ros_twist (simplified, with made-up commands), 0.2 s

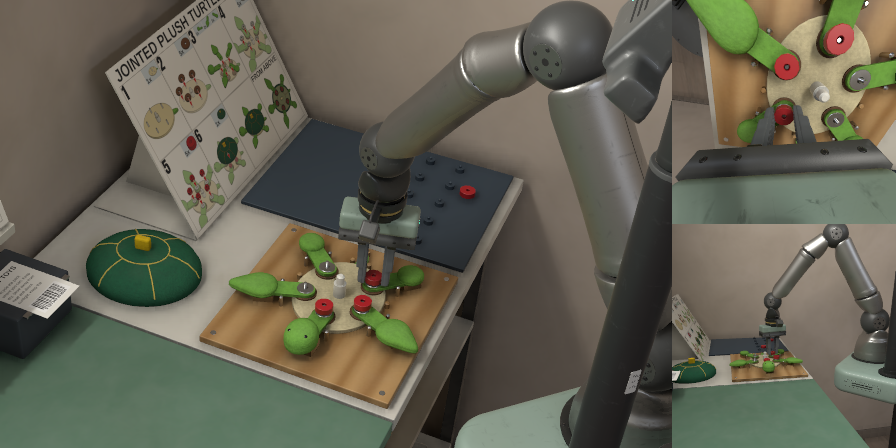R 427 185 36, 0 0 -100, 52 85 0, 24. Base. Camera -707 787 1104, 72 -34 -61, -38 -92 6

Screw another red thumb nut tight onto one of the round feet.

twist: {linear: {x: 0.000, y: 0.000, z: 0.000}, angular: {x: 0.00, y: 0.00, z: -1.99}}
gripper: {position: 0.000}
cmd_vel: {linear: {x: 0.000, y: 0.000}, angular: {z: 0.00}}
